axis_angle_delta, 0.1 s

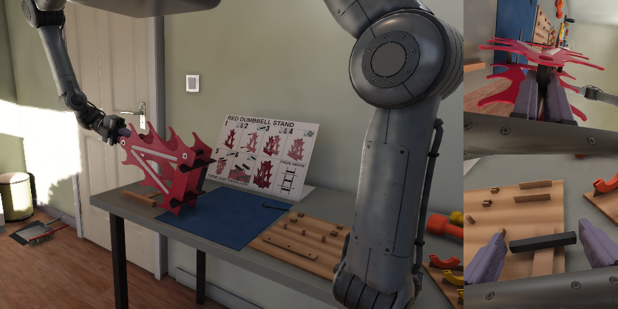R 232 -454 35, 93 10 -36, 11 -99 0, 94. L 242 335 195, 19 -94 -30, 0 -31 95, 14. Base. Camera -415 -477 400, 82 52 -24, 54 -84 4

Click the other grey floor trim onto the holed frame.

right position: 0.0 0.0 1.4
left position: 0.0 0.1 0.1; rotation: -0.85 0.25 -0.47 0.1; gripper: 0.0
